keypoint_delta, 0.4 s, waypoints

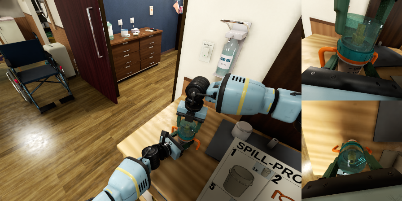R 166 485 410, -1 100 0, 91 1 -42, 72. L 170 560 412, 81 10 58, 58 -1 -82, 65. Base. Camera 622, 0 63 78, 100 0 0

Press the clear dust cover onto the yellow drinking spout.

R501522503509501492491499500 L501501500494500508505500492 B500500500
